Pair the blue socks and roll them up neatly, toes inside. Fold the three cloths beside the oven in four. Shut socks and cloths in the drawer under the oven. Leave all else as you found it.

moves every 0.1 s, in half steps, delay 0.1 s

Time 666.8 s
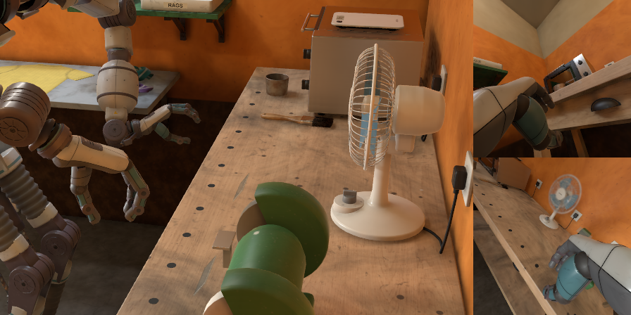C524 R442645526509600502597491524043t521526653i530590655m506590655e302575523 L461709786590544508460587470062t521483653i530401654m505401654e394623844

L498498500t500511500i500489500m500490500
Lt500510500i500491500m500491500
hold
hold
hold
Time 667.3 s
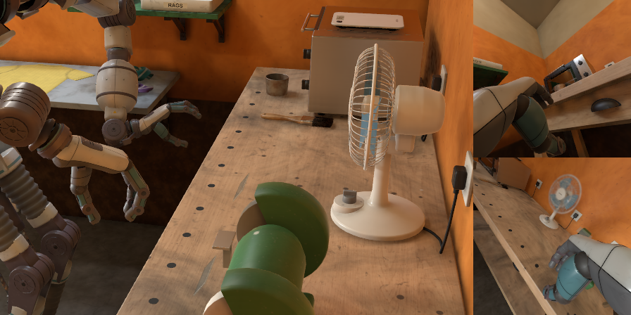C524 R442645526509600502597491524043t521526653i530590655m506590655e302575523 L461709786590544508460587470087t521496653i530389655m505389654e394623845

hold
hold
hold
hold
hold
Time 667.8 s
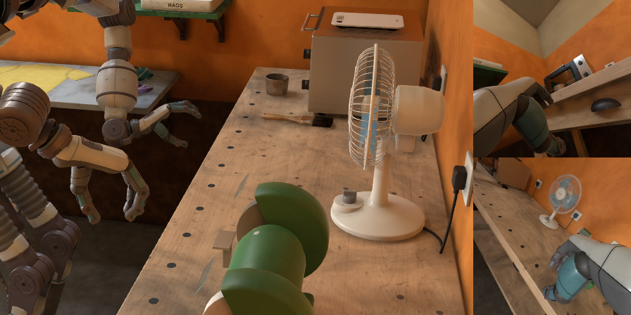C524 R442645526509600502597491524043t521526653i530590655m506590655e302575523 L461709786590544508460587470088t521496653i530389655m505388654e394623845

hold
hold
hold
hold
hold
